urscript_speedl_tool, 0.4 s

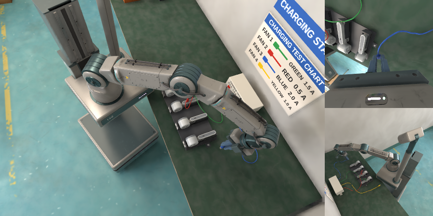R 334 880 243, -35 93 9, 69 32 -65, 11. Base. Camera 991, 5 90 43, 100 -6 0

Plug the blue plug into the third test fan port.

speedl(in_tool([0.163, -0.046, -0.044, 0.06, 0.39, -0.62]), a=5)
rq_move(255)
set_base([0.000, 0.000, 0.000])
